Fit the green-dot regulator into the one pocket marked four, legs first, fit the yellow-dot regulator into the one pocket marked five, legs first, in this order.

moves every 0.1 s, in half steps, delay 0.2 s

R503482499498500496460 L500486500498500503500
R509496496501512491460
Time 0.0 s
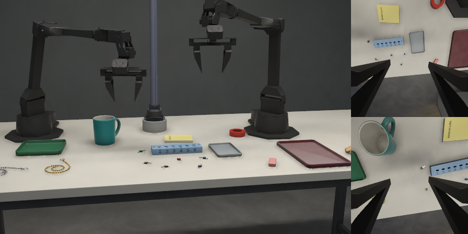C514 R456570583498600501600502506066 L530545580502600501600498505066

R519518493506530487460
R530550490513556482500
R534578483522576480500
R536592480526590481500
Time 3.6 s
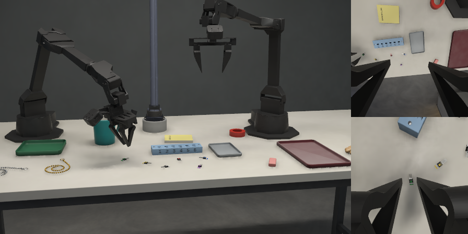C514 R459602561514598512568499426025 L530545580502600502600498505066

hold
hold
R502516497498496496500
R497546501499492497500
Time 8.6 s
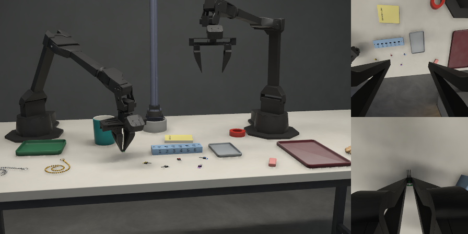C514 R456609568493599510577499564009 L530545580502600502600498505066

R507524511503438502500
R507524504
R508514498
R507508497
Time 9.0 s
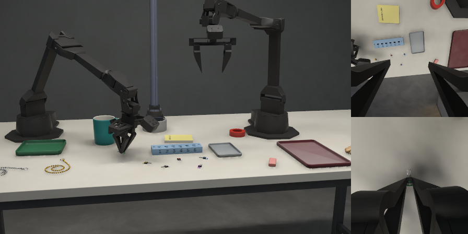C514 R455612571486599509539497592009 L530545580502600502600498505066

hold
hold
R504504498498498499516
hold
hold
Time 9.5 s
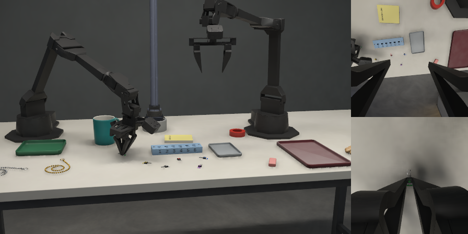C514 R456614571486599508535497594009 L530545580502600502600498505066

R501504491
hold
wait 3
R506474487500500496500 L471508494498522511460
R509444489503500495500 L438528490503546518460
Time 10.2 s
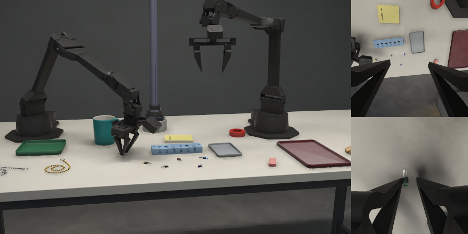C514 R456614572485599509533497594025 L530545580502600502600498505066

R490424482 L402554484505574529460
R464412475500500496500 L377570485506592536500
R425406461 L362578488500600545500
R385412455 L355580491497602550500
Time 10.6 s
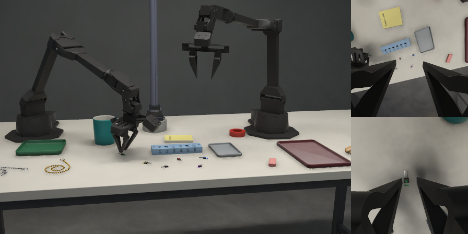C514 R455610572484598512533494594025 L521552578494600505597507478042

R356426456 L353580494492598554500
R340438462 L355582495489596556500
R335448478 L355582495482592559500
R334454491 L355584495476588562500
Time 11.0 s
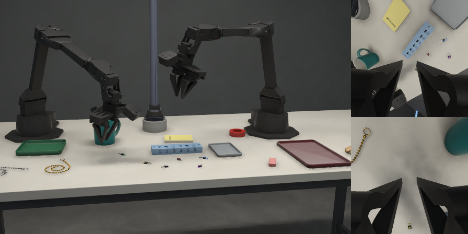C514 R438600566485598512533494594025 L500567576475596515565528429024

R343462507 L359586493468582563500
R357470518 L364588489462576561500
R385478523 L377586485460566557500
R411484523 L393582486460556550500
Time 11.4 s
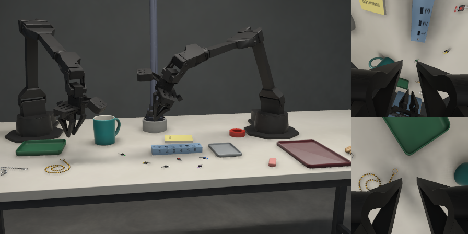C514 R412595565485598512533493594025 L479584575455587522511529405024

R446488516 L422572489467540538500
L448558494476526527500
L469532497
hold
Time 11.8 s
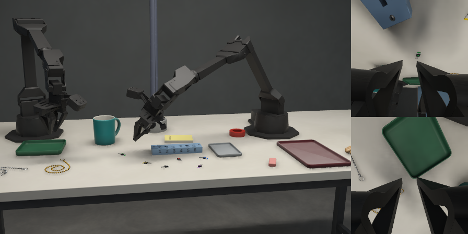C514 R398594569486598512534493594025 L465601573443579522475508404024

hold
L492488502
L490488501500502504500
L476494490501506506500
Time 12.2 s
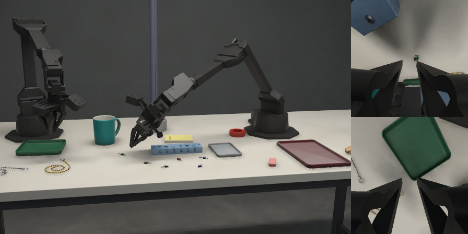C514 R397594569486598512533493594025 L463605573440577521472504404024

L462496479502512508500
L454496472504512509500
L459492472504510509500
L473488476
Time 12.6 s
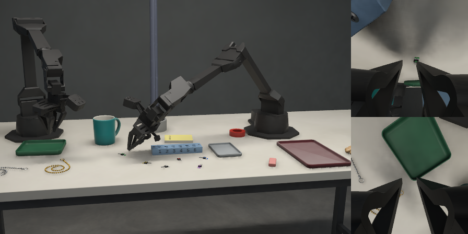C514 R397594569486598512533493594025 L460608572441577525468506405024

hold
L488476488499500506500
L490472489
hold
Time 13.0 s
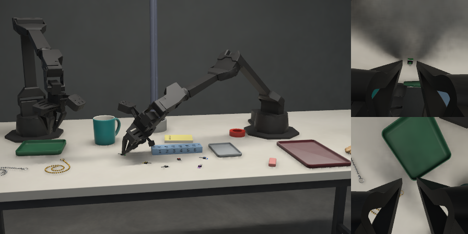C514 R397594569486598512533493594025 L457610570441575529464508407024

L490472489
L484476492
L478480498
L477480500
hold
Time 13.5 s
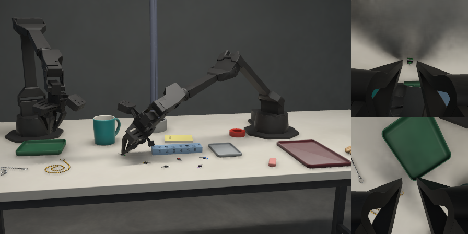C514 R397594569486598512533493594025 L457610570441575529464508407024

hold
hold
L487476499
hold
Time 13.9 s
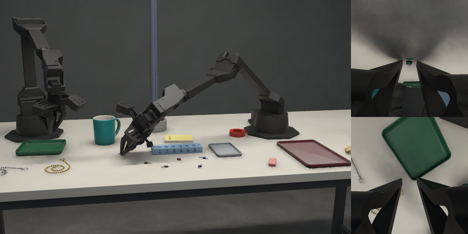C514 R397594569486598512533493594025 L455611571441575529465508407024

L487476499
hold
hold
L486476501497500505476
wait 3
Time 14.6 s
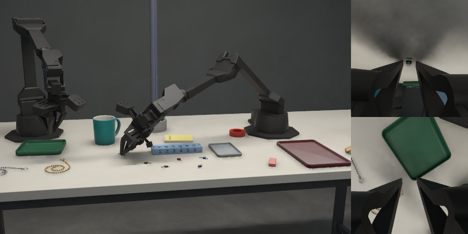C514 R397594569486598512533493594025 L455611571440575529465508407017

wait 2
L487462499496500507500
L485442498495500509500
L484426495492500509500
L484416495
L483412497
L483416497
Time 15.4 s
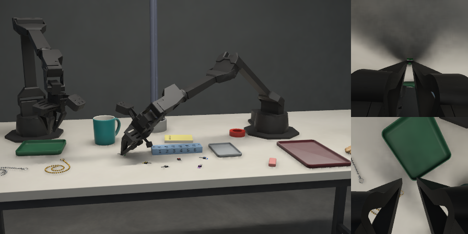C514 R397594569486598512533493594025 L455611571441575529465508407009

hold
hold
hold
L491406495499496506500
